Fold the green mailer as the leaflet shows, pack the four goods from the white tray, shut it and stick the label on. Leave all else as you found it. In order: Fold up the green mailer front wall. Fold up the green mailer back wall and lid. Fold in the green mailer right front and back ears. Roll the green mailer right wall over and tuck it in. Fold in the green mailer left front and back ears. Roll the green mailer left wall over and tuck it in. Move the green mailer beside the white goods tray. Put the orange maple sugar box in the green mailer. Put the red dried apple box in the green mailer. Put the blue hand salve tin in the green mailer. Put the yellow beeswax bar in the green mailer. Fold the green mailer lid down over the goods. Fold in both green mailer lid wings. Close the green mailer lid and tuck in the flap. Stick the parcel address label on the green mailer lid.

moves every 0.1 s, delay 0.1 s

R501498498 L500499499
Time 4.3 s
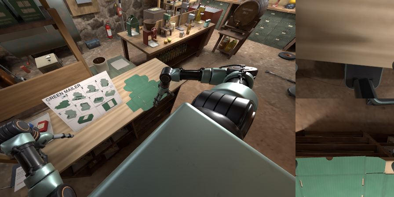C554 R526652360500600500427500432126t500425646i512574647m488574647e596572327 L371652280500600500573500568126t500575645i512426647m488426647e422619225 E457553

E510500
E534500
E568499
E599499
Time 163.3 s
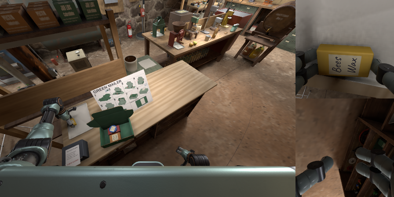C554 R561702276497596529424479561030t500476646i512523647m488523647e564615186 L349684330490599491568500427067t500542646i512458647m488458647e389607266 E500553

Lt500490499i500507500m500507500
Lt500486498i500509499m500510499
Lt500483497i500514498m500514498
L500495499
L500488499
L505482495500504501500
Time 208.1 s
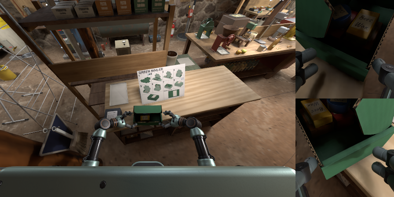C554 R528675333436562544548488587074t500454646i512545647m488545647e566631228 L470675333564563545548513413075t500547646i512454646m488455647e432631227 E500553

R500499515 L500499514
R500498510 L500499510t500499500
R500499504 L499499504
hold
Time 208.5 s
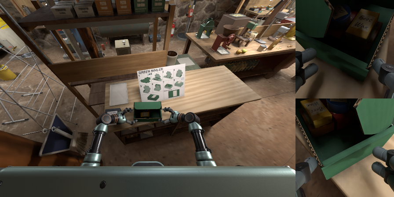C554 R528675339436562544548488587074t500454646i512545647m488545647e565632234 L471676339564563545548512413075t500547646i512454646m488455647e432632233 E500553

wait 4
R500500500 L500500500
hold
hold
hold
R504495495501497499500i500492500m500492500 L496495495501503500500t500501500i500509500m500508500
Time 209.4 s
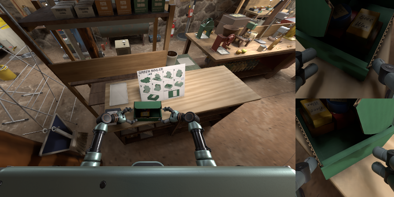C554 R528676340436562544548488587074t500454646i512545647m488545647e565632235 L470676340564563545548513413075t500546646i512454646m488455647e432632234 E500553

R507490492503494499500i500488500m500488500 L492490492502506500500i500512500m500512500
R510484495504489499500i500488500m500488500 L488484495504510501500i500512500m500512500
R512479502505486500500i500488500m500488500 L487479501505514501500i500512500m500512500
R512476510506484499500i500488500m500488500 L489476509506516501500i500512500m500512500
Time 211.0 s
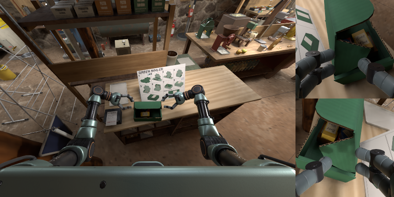C554 R530652352419559503474460588029t500475645i512521646m488521646e572622271 L468652352581559504475540412030t500526645i512479646m488480646e424623270 E500553

R487499497501498500500m500504501 L513499498501503500500
R486501495 L514501496
R486501496 L515500496
R486500497500500500500 L514500496
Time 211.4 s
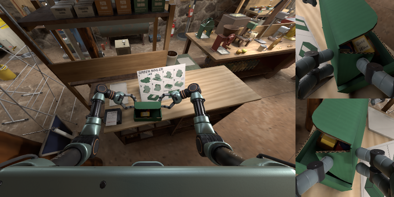C554 R525652352419559500469458585030t500476645i512523647m488523647e568622272 L473652351580559499469542415031t500525645i512477646m488477646e429622272 E500553

R487499497 L513500497t500500501
R489499498 L511500498
R491499498 L509499499
R494499499 L506499499
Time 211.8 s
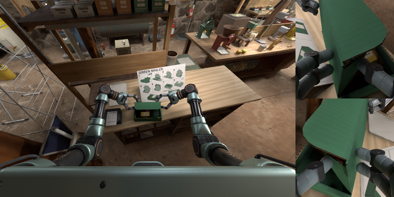C554 R520652351419559500469458585030t500475645i512523647m488523647e564623272 L479653351580559499469542415031t500525646i512477646m488477646e433623271 E500553

Lt500499500
hold
hold
R501502497 L499502497501499500500i500499500
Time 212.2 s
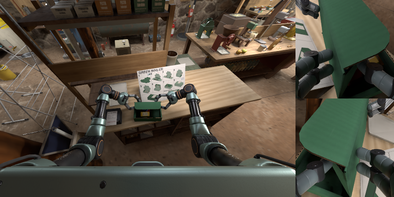C554 R519652351419559500469458585031t500475646i512523647m488523647e563623272 L480653351580559499469542415031t500525646i512477646m488477646e434623271 E500553

R502505495501500500500 L498505495
R502507494 L496507494501500500500t500499500
R502508494502500500500 L496507494502500500500
R504510494503500500500 L495509494503500500500i500501501
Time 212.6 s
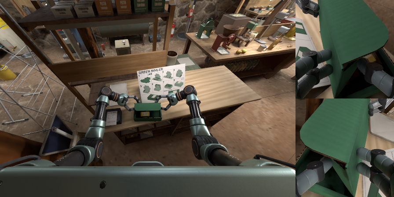C554 R519655350419559500469457585031t500475646i512524647m488523647e564623270 L479655349580559500469543415033t500525646i512475647m488477646e433624270 E500553

R505511494504500500500i500500499 L494511494504500500500i500502500
R505511495504500500500 L494512495504500500500t500498499
R504510496503500500500i500499499 L496511496503500500500m500501500
R504510497502500500500t500502500 L497510496502500500500i500503499
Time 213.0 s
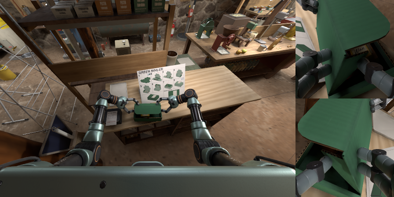C554 R521659348419559503469453583033t500474646i512524647m488524647e565625267 L477659348581559503469547417033t500525646i512475647m488475647e431626266 E500553

R503509497502500500500t500502499 L497509497502500500500m500502500
Rm500498499 Lt500498500i500503500m500503500
Rt500502499m500497499 L499502499m500504500
Rt500502499
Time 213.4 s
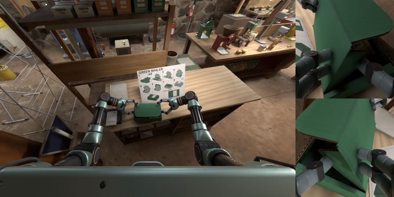C554 R522662347419559504469451581033t500475645i512524646m488525647e566626265 L476662347581559505469549419032t500525646i512477647m488474647e430626264 E500553

Rm500498499 Lm500505500
R500500499i500499500 Lt500502499i500497499m500501499
R500501499502500500500t500501500m500499500 L501501498501499501500t500512499i500487499m500491499
R501502499t500499500i500501500m500501500 L501503497502499501500t500523499i500475499m500480499
R502502497t500497500i500503500m500502500 L500503496501499500500t500534498i500472500m500469498
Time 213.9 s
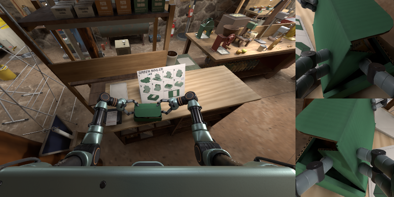C554 R522663347419559505468449580032t500475645i512523646m488526646e566626265 L476663347580559506469550419044t500531645i512470646m488470647e430627264 E500553

R503503495498500500500t500496500i500504500m500504500 L499502496498500499500t500532497m500477499
R502503495495500500500t500495500i500505500m500504500 L498501496495500500500t500519498i500490500m500488500
R502502495493500500500t500486500i500513500m500511500 L498502495493500500500t500508500m500498500
R502501496491500499500t500476499i500523499m500520499 L498502495492500500500
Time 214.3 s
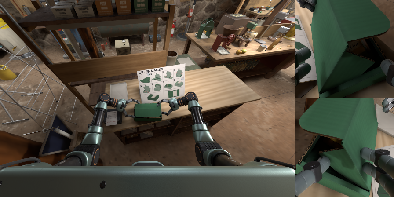C554 R523664346419559503469453582043t500470645i512529646m488533647e567626265 L475664345580559504470547417098t500561644i512447647m488445646e430627263 E500553

R502500496490500499500t500469499i500529499m500528498 L498500496491500500500t500496501
R501499497490500500500i500518500m500525498 L498498497491500500500t500494501
R501499496490500500500t500493500i500507500m500517497 L499499496490500500500t500494501
R501498497490500500500t500503501i500499500m500501500 L499499496490500500500
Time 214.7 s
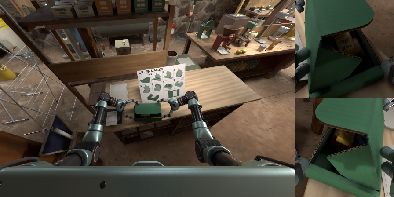C554 R524664344419559495469465588101t500440644i512556646m488561645e567624267 L475664344581559496470536412096t500558645i512446647m488444646e430626266 E500553

R500498497490500500500m500492501 L499498496489500500500m500503501
R500497497489500500500m500490502 L499498496488500500500m500504501
R501496497489499499500 L499499497488500500500m500506501
R501496497488500499500m500495501 L499498497488500500500
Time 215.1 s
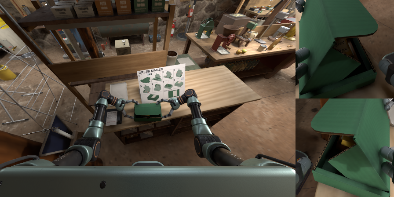C554 R524663343419557486469478592094t500444646i512554646m488558646e567622272 L474663343581558487470522407095t500556645i512446647m488442646e430624270 E500553

R501496497489500500500m500495501 L498497497488500500500m500507501
R501496497489501500500m500495501 L499497496488499500500
R501496497489502500500 L499496496489498500500m500507501
R499496497489505500500m500496501 L501496496489495500500
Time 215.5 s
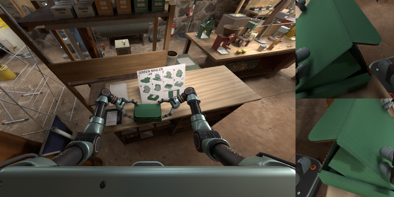C554 R524662342419554477469494595093t500444646i512554646m488555647e566620276 L474662342581555479471507405093t500556645i512446647m488445646e430622274 E500553

R497495496490508499500 L503496496489491500500m500506501
R494496495492512499500m500498500 L506497495491487501500
R491497494494516499500m500499500 L508498494493485501500
R489498493496518499500 L511499493496483501500
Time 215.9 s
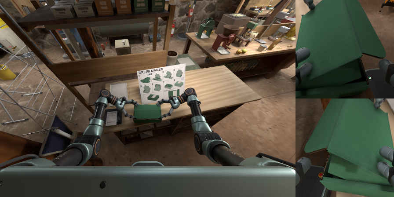C554 R523661341417552481482507598092t500444646i512554646m488553647e567621274 L476660341583553483484494401092t500556645i512446647m488447647e430623272 E500553

R487498494498518499500 L513500494498482501500
R487500495501518499500t500501500m500499500 L514501495500481501500m500502500
R487501497504518499500 L514503497503481501500t500499500m500501500
R488501498505517500500m500501500 L513503497504483501500
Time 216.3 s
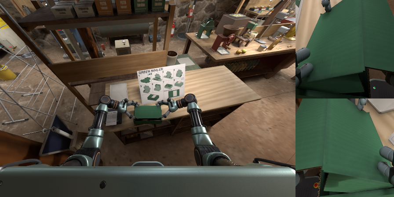C554 R518661340416554503508508599092t500445646i512554646m488553647e565627261 L480660340584554505510493401092t500556645i512446647m488448647e431628260 E500553

R490501499504514500500 L511502498503486501500
R494500499502509500500 L507502498501491500500m500502501
hold
L502501499m500504501
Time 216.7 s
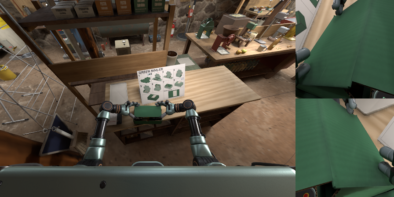C554 R515661341418553519525503597092t500445646i512554646m488554647e562631251 L484661341581554521527497404093t500555645i512446647m488444646e435631249 E500553

Lm500505501
R500499500t500504500i500495501m500496500 L501500499t500496501i500504500m500502501
R504493500t500512500i500487501m500489500 L497494500t500488500i500512500m500501500
R510487501m500489500 L491488500t500489500i500512500
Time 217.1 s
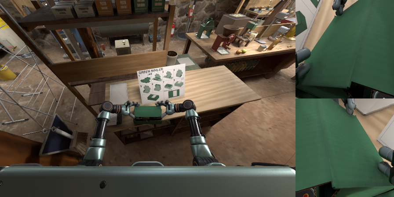C554 R515661341418553519525503597088t500447646i512552647m488553647e562631250 L484661340581554521527497404090t500553646i512448647m488444646e436631248 E500553

R520485499498500500500t500508500i500489500m500502500 L480485499498500500500i500512500m500501500
R528485495496500500500t500504500i500496500 L470484496496500500500t500496500i500505500
R533483494493500500500t500504500i500495500 L465483495494500500500t500497500i500505500m500499500
R533481496491500500500t500505500i500496500 L466481496492500499500t500496500i500504500
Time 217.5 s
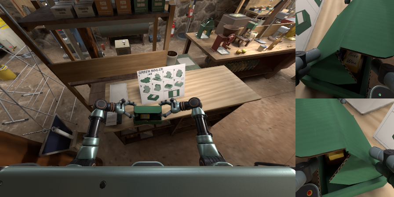C554 R524655340418554517525507597072t500457646i512540647m488551647e569630250 L474655340581555519527493404074t500543645i512460647m488444646e428630249 E500553

R524478501491500500500t500501500i500498500m500498500 L477478500491500499500i500499500
R513476505491500500500t500506499i500494499m500492500 L487475505490501500500t500496500i500498500
R502475509490500500500t500503500i500498500m500493500 L498475509490501500500t500496500i500504500m500505501
R494479510490500499500i500499500m500489500 L506479510490500500500t500498500i500503500m500504500
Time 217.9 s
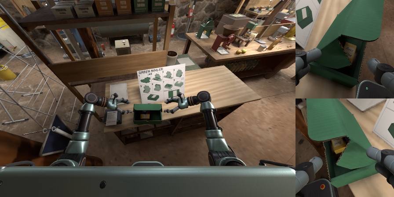C554 R532646341418556510525520595063t500462645i512536647m488548647e579626256 L466646341582557511526480406070t500539645i512461647m488444646e417627255 E500553

R486485508491500500500m500499500 L515486508492500500500t500499500m500512500
R479492505492500500500t500506499i500496499m500497500 L521492506492500500500m500511500
R475499502493500500500t500499500i500501500m500497500 L525499503493500500500m500512500
R472503500494500500500t500499500i500501500m500495500 L527503501494500500500t500498500i500502500m500501500
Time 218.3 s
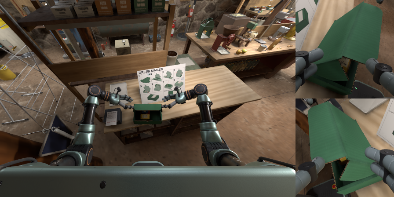C554 R527641344418557504525531592058t500464645i512535647m488544647e574625264 L471641343582558505526470408062t500537645i512463647m488454647e423625263 E500553

R475505500496500500500m500495499 L525505500496500500500t500493499i500506499m500502500
R479505500m500495500 L522504501t500501500i500501500m500503500
R484504500 L516504500t500502500i500499500m500505500
R488503499 L512503499m500505500
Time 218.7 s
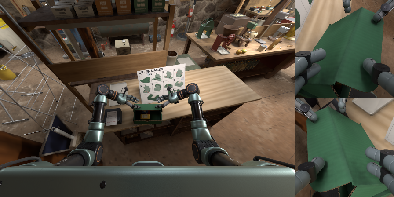C554 R516643345418557500525537590056t500463645i512536647m488537646e564625266 L482643344582558501526464411055t500535645i512466646m488459647e433626266 E500553

R494501498 Li500498500m500504500
L502500499
R500499499
hold
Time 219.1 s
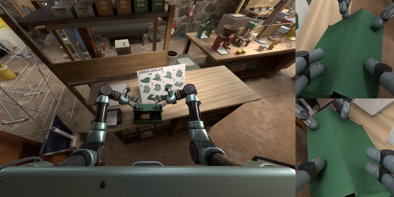C554 R514644345418557500525536590055t500463645i512536647m488536647e561625266 L484644344582558501527464411056t500537645i512464646m488464647e436626266 E500553

R502498500501500500500t500504500i500496500m500496500 L498499499501501500500t500496500i500504500m500504500
R510496501503497500500t500512500i500488500m500488500 L491496501503503500500t500488500i500512500m500512500
R519494502507494500500t500502500i500498500m500498500 L482493503506506500500m500512500
R525494503510490499500t500506499i500495499m500495499 L476493503510510500500t500497500i500503500m500503500
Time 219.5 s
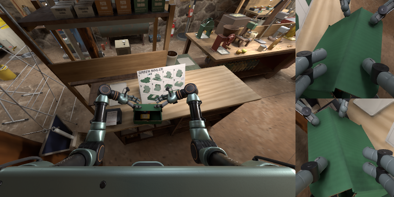C554 R517643345418557500523533591042t500470646i512529647m488530647e562625267 L482643345582558500524467409043t500530645i512471647m488470647e435626266 E500553

R525496502513488499500t500505500i500495500m500494500 L475496502513512500500t500492498i500506499m500507498
R524499501515487500500t500505499i500495499m500495499 L476499500515514501500t500498500i500501500m500502500
R520503499515486500500t500502500i500498500m500498500 L479503499515514501500t500493499i500505499m500506499
R516506499515486500500t500502500i500498500m500498500 L484506499515514501500t500491497i500508498m500508498
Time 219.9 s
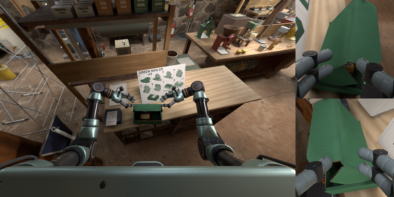C554 R527643346419558497507515599034t500474645i512525646m488525646e570623269 L472643346581559497507485401031t500524645i512476646m488476646e427624269 E500553

R510508500515486499500t500507499i500495499m500495499 L489509499515514501500t500501501i500500501m500500501
R505510500515486499500t500501500i500499500m500499500 L495510500515514501500i500498501m500497501
R502511499515486499500t500506499i500495499m500495499 L498511500515515501500
R499510499515486500500t500497501i500501501m500501501 L501509499515515500500
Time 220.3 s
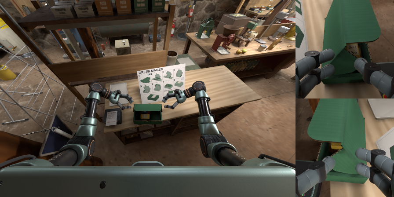C554 R530647346420560493486494599027t500478645i512523646m488523646e573622271 L468647346579560493487506401028t500523645i512477646m488478647e424622271 E500553

R498508499515486500500 L503508499515514501500
R497506499514486499500 L504507498514513501500
R496505499514487499500 L504505499514513501500
R494503500515487500500 L505503500514514501500
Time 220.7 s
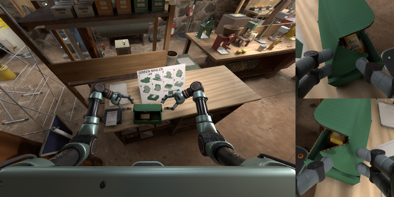C554 R530650346422562490469476592030t500476645i512523647m488523647e571621273 L469650346578562490469524408030t500524646i512477646m488477647e426622272 E500553

R493501501513488500500 L506501502513513501500
R491500500509492499500 L509500501509508500500
R489500498 L512500498
R487500496 L513500496
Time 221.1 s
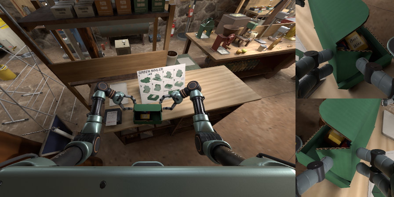C554 R527651347424564489455461580030t500476645i512523647m488523647e568621274 L471651347575565488455539420030t500524646i512477646m488477647e429621274 E500553

R489500495 L511500495501500500500
R493504492504500501500 L507504492504500500500
R497509489508500501500 L504509488508500500500
R499511487510500500500 L501511486510500500500
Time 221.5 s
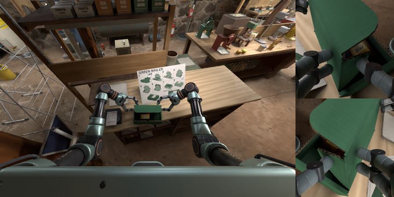C554 R523652345424565490455459579031t500475645i512523647m488523647e565623271 L476652345575565490454541421031t500525646i512476646m488477647e433623271 E500553

R499511487511500500500 L500511487511500500500
R500511489510500500500t500501500 L499512490510500500500
R501510492508500500500 L499511492508500500500
R501506496 L500507495
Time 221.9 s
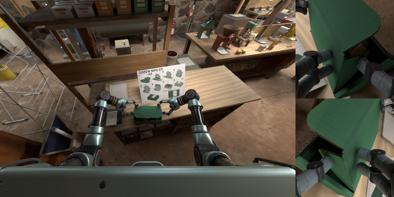C554 R523658341424566501454447572031t500475645i512523647m488523647e565627262 L476658341575566500454553429031t500524646i512476647m488477647e432627262 E500553

R500503498 Lt500501499
hold
hold
Li500502500
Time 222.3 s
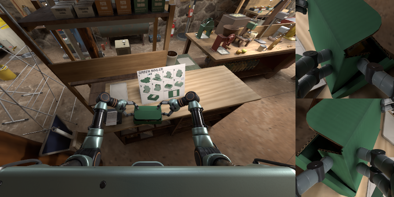C554 R523659340424566502454445570031t500475645i512523647m488523647e565628260 L476659340575566502454555430032t500525645i512476647m488477647e432628259 E500553

Lt500498500m500502500
R500499499501500500500 L500500498501500501500t500495499i500504499m500504499
R502504497503498498500 L497504497502503502500m500504499
R504509494504495496500 L495509495503506504500i500505499m500504499
R503511494503494495500 L495512495503506505500t500497500i500505499m500504499
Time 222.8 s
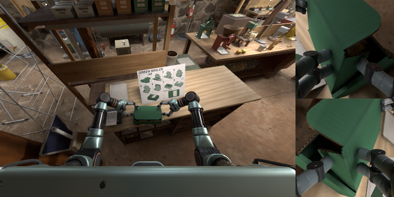C554 R523660340425566502453445569031t500475646i512523647m488523647e565628259 L475660340575567502452555431029t500523644i512476647m488478646e432628259 E500553

R502510496501496496500 L497511496501505504500t500499500i500504499
R501505498500498498500 Lm500503499
Lt500501501i500501500m500502500
R500499500 Lt500504501i500497501m500498500
